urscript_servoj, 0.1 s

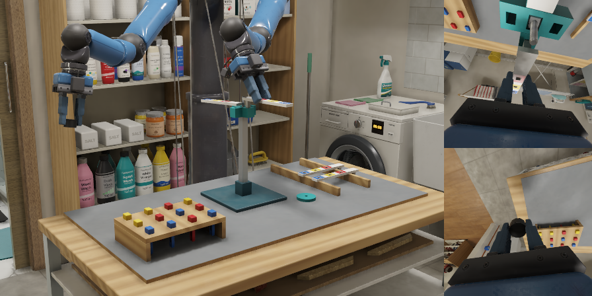R joints 38 57 50 0 -92 -51, 632 -642 282, 21 -16 -97, -20 96 -20, 33. L joints -36 59 47 -29 -81 49, 733 -131 330, 59 15 -79, -26 97 0, 23. Torso joints 824. Base. Camera 2213 -791 612, -91 33 -26, 35 94 0
servoj([0.6584, 0.9946, 0.8703, 0.0038, -1.6019, -0.8828]) # right
rq_move(166) # right
servoj([-0.6304, 1.0324, 0.8209, -0.4975, -1.4222, 0.8554]) # left
rq_move(192) # left
set_torso([0.824])
set_base([0.000, 0.000, 0.0000])

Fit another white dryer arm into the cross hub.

servoj([0.6585, 0.9940, 0.8722, 0.0039, -1.6029, -0.8829]) # right
rq_move(197) # right
servoj([-0.6317, 1.0263, 0.8157, -0.4989, -1.4117, 0.8621]) # left
rq_move(221) # left
set_base([0.000, 0.000, 0.0001])
